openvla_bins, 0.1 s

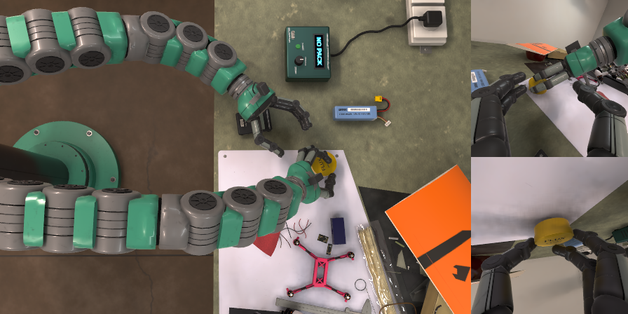R 216 23 908, 62 -30 73, -43 -90 0, 37, tips 0 -28 144, 12 42 147, -12 11 141. L 128 -46 866, 71 70 -4, -68 68 -25, 74, tips 0 46 146, 12 -45 147, -12 -45 147. Camera 937, 0 -13 -99

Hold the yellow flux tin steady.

126 127 118 128 128 128 43 128 126 129 128 130 129 128 129 129 128 128 128 128 128 128 149 128 128 128 128 128 128 128 128 128
